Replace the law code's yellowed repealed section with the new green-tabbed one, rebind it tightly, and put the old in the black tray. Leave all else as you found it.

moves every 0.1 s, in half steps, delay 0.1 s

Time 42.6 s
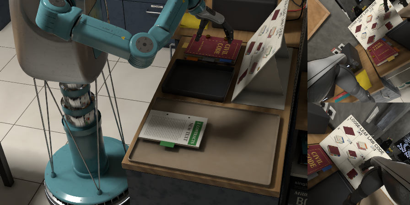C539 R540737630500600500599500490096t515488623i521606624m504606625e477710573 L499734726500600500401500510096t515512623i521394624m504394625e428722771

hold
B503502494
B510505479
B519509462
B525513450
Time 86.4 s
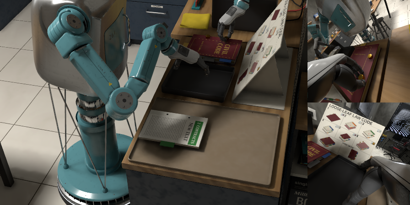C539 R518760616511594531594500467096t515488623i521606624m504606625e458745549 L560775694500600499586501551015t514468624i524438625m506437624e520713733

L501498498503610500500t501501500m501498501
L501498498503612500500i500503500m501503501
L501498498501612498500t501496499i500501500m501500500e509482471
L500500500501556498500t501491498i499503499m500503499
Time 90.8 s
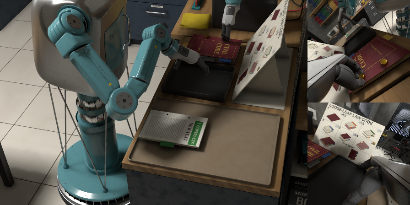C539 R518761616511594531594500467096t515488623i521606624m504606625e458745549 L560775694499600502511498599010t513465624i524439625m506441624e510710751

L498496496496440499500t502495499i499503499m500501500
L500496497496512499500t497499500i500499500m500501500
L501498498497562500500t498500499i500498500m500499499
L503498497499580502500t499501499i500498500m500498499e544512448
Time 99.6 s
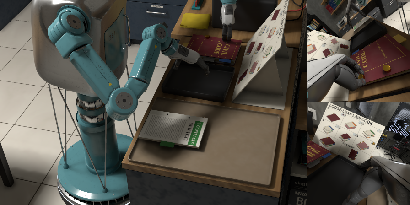C539 R518760616511594531594500467096t515488623i521606624m504606625e458745549 L560774694500600502489498599009t515465623i524440625m506441624e505710756

L500502500497568500500t500501500i500499500m500499500
L501502498500602500500t500501500i500499500m500499500
L501500498500608500500t500501500i500498500m500499500
L501498498500608500500m500499500
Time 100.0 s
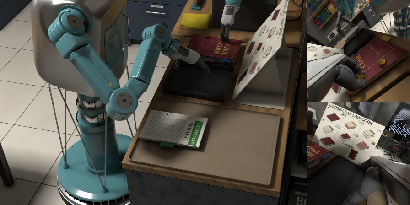C539 R518761616511594531594500467096t515488623i521606624m504606625e458745549 L560774694500600500534500594013t515467624i524439625m506439625e509713751

L500500497500608500500e559496398
L501500498503610500500t500500499
L501498498503610500500
L501498498503608500500
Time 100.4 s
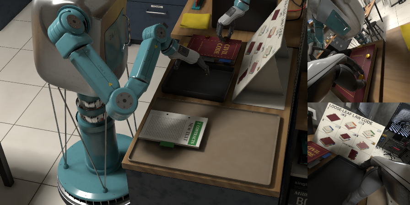C539 R518761616511594531594500467096t515488623i521606624m504606625e459745549 L560774693500600499591500541015t515468624i524438625m506438625e521713731

L501500498503608500500t501502501i500503500m501502501e517484436
L501500498503608500500t501499500i499502499m501501500
L500498500503590500500t501493499i499504499m500503499e507478480
L502498501501512498500t501487496i499506498m499505497
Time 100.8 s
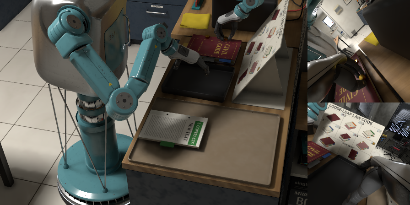C539 R518760616511594531594500467096t515488623i521606624m504606625e459745549 L560775693500600500594500465014t515469624i524439625m507440625e525711717

L502500501501434498500t501487496i499507498m499505497e498500512
L500500503500398500500i499508498m500505498
L500500503500392500500t502489497m500504499
L499500502500390500500e478504576
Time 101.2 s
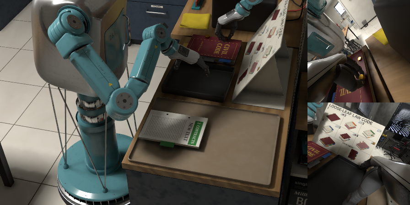C539 R518761616511594531594500467096t515488623i521606624m504606625e459745549 L560774693500600500600500508009t512466623i524441625m506441624e524710719

L499500502500390500500t505489497i498505498
L499500502500392500500t506489497
L499498502498392499500
L497498503498392499500t508489497i499506498
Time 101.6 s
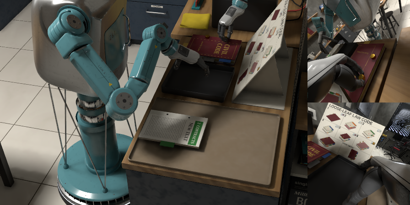C539 R518761616511594531594500467096t515488623i521606624m504606625e458745549 L560775693500600501563499577009t511465623i524441625m506442624e518711737

L497498500498392499500
L498500499498396499500
L500500500498402499500e447478560
L501496498498424499500t503489497m500507497
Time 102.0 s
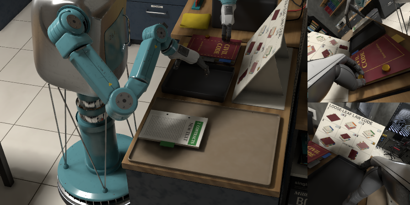C539 R518760616511594531594500467096t515488623i521606624m504606625e458745549 L559775694500600501491499600009t516465624i524443625m506440625e506710756

L501494498498448499500t503489497i499505499m500509497
L503494500497468500500
L503492500497478500500
L503490500498488499500t499493498i499501500m500507497
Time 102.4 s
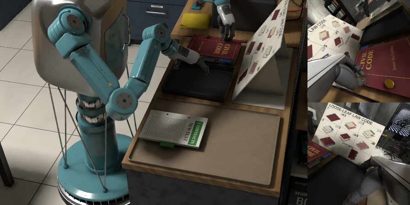C539 R518761616511594531594500467096t515488623i521606624m504606625e458745549 L559774693500600500457500590007t519464624i524445624m506439626e500707762

L499492502t496499499i500497500m500503498
L499492502t496500500i500497501
L500492500t497500500i500497501
L500494500t498498499i501500500m500504498
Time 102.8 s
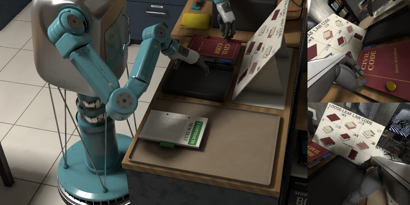C539 R518760616511594531594500467096t515488623i521606624m504606625e458745549 L559772694500600500454500589011t517467624i523442625m506439625e499706763

Lt499495498i500502499
Lt500494499m500505499
Lt500492498i499502499m500506498
L500500497t500490497i499503499m499507497
